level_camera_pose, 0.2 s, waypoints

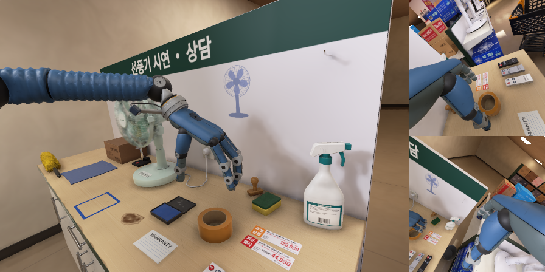R 220 -272 268, 0 100 0, 69 0 72, 154, tips 26 -17 196, 37 167 199, 7 168 200, -22 168 194. L -24 266 550, -1 100 -1, -92 0 40, 145, tips 27 11 198, 37 -160 200, 7 -161 199, -22 -161 194. Camera 452, -2 24 97, 100 9 0
R555432317500600500569500572154t500500500i500500500m500500500r500500500 L494566388499600499408500540145t500500500i500500500m500500500r500500500

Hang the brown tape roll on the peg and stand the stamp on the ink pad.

R555432317500600500569500573154 L499588386500600500412500547145
